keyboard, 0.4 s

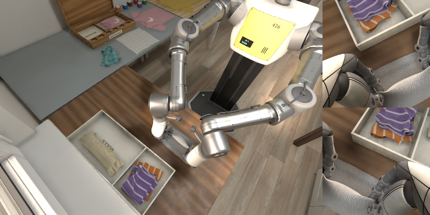R 88 724 337, 54 79 29, -51 59 -63, 4, tips 17 41 134, 25 61 135, 7 63 134, -11 59 131. L 186 726 257, 19 79 58, 51 -59 62, 1, tips 18 -44 133, 24 -61 135, 6 -62 134, -11 -58 132. Base. Camera 774, 5 83 56, 100 -6 0

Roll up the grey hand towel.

R> a5 f7 s6 k1 j1 x4 L> a5 f6 s5 k1 j1 x1
